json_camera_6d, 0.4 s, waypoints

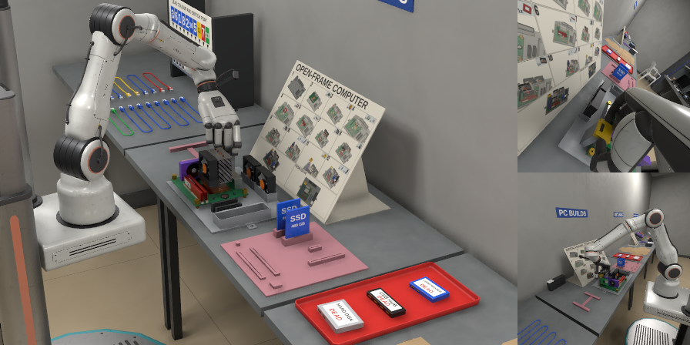R -100 -61 2500, 0 91 42, 45 37 -81, 24, tips 24 35 154, 24 98 156, 9 62 104, -14 57 91, -31 56 81. Base. Camera 1888, 0 -91 -42
{"arm": {"position": [-0.100, -0.061, 2.500], "rotation": [0.891, -0.190, 0.413, 0.455, 0.370, -0.810], "gripper": 0.024, "thumb": [0.024, 0.035, 0.154], "index": [0.024, 0.098, 0.156], "middle": [0.009, 0.062, 0.104], "ring": [-0.014, 0.057, 0.091], "little": [-0.031, 0.056, 0.081]}, "base": [0.000, 0.000, 0.000]}

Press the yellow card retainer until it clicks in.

{"arm": {"position": [-0.094, -0.077, 2.494], "rotation": [0.891, -0.188, 0.414, 0.454, 0.348, -0.820], "gripper": 0.025, "thumb": [0.024, 0.034, 0.155], "index": [0.024, 0.098, 0.156], "middle": [0.009, 0.062, 0.105], "ring": [-0.014, 0.058, 0.094], "little": [-0.030, 0.056, 0.085]}, "base": [0.000, 0.000, 0.000]}
